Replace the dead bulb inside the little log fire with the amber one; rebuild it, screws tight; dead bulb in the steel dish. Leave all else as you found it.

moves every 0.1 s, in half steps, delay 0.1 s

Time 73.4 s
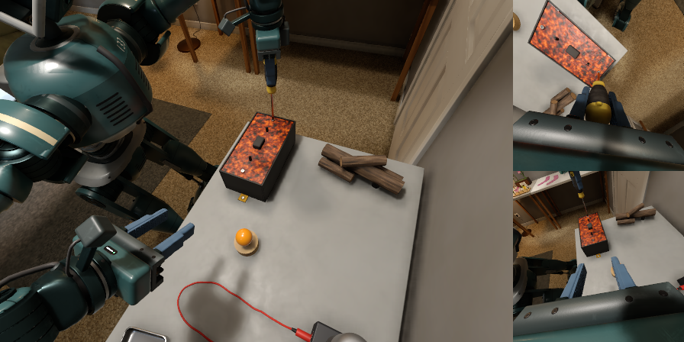C556 R458591291539557572588501452046e364577248 L499595385500600500477500597032e476553456

L499502502500376500500
L499502502500378500500
L497502501500376500500e490478502
L497502501500378500500
L496502498502376501500
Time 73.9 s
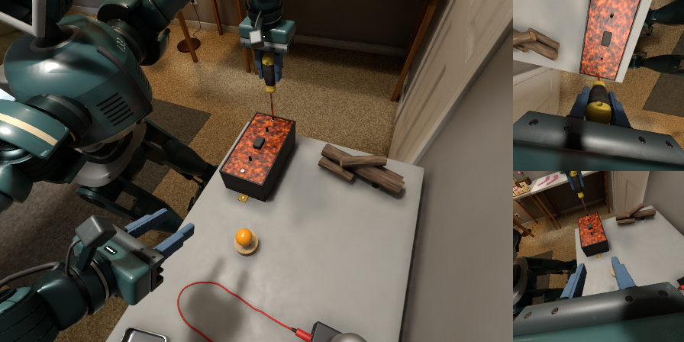C556 R458591291539557572588501452046e364577248 L498595386500600500403500522032e474549456

L496502498502376501500e490478497
L498502499500376500500
L498502499500376500500
L499502497500376500500e488474494
L499502497500376500500
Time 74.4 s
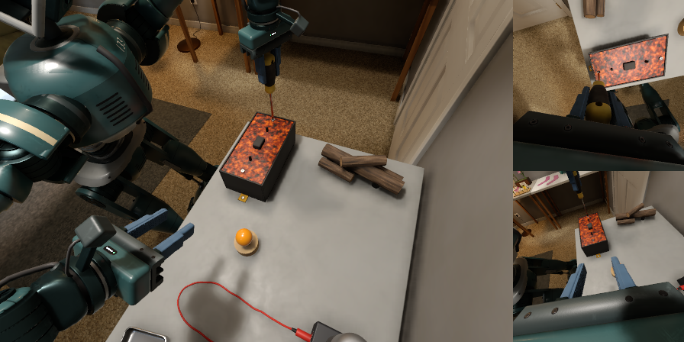C556 R458591291539557572588501452046e364577248 L498595385500600500447500415032e471543455

L499502497500376500500
L500502496500378500500
L502502496500376500500e484470487
L502502496500378500500
L502502496500378500500
